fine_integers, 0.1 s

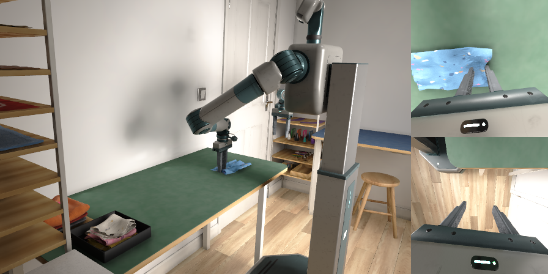R 368 -444 929, 0 1 -100, 99 -13 0, 79. L 489 43 793, 0 -2 -100, -1 100 -2, 34. Base. Camera -464 1469 1396, 58 -78 -24, -80 -61 2
36768,-44351,92922,-23534,-20668,-85,7921,48870,4287,79345,-156,31413,-301,3390,0,0,0

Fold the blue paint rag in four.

36788,-44363,92917,-23532,-20668,-84,7921,48877,3787,79162,-143,31365,-214,2790,4,18,-1
